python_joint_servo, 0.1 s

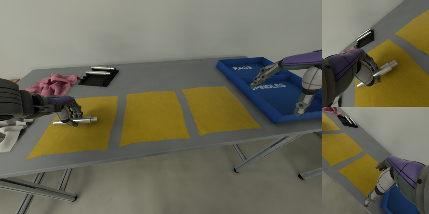R joints 132 90 -75 128 -87 75 -160, 420 -300 1043, 0 0 -100, 94 34 0, 96, tips 15 -12 123, 21 106 124, 4 106 125, -13 107 122. L joints 11 113 4 133 52 -48 80, 451 313 899, 0 0 -100, -99 -14 0, 19, tips 15 -29 124, 21 -63 126, 4 -64 125, -12 -64 122. Torso joints 358. Base. Head 0 46. Camera 187 0 1239, 70 0 -72, 0 -100 0
right.servo_j([2.297, 1.571, -1.310, 2.234, -1.515, 1.302, -2.789])
right.gripper.move(0.096)
right.move_thumb(0.015, -0.012, 0.123)
right.move_index(0.021, 0.106, 0.124)
right.move_middle(0.004, 0.106, 0.125)
right.move_ring(-0.013, 0.107, 0.122)
left.servo_j([0.189, 1.969, 0.065, 2.321, 0.908, -0.831, 1.398])
left.gripper.move(0.019)
left.move_thumb(0.015, -0.029, 0.124)
left.move_index(0.021, -0.063, 0.126)
left.move_middle(0.004, -0.064, 0.125)
left.move_ring(-0.012, -0.064, 0.122)
torso.move(0.358)
base.move(0.000, 0.000, 0.000)
head.move(0.000, 0.800)

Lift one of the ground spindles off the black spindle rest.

right.servo_j([2.297, 1.572, -1.310, 2.235, -1.515, 1.303, -2.789])
left.servo_j([0.209, 1.924, 0.013, 2.361, 0.840, -0.856, 1.419])
left.gripper.move(0.005)
left.move_thumb(0.016, -0.056, 0.114)
left.move_index(0.020, -0.045, 0.120)
left.move_middle(0.004, -0.056, 0.122)
left.move_ring(-0.013, -0.061, 0.121)
head.move(0.000, 0.798)
